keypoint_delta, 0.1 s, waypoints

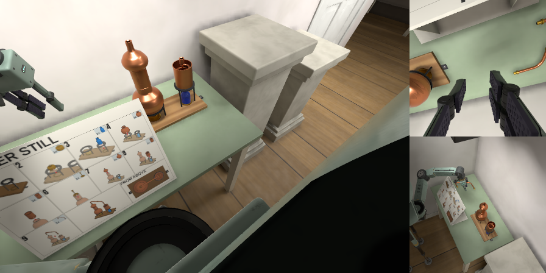R -407 315 328, -6 97 23, -96 1 -27, 34. Base. Camera 588, 0 81 59, 100 0 0

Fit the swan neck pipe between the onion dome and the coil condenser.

R436514459499500497499499498 B500500500
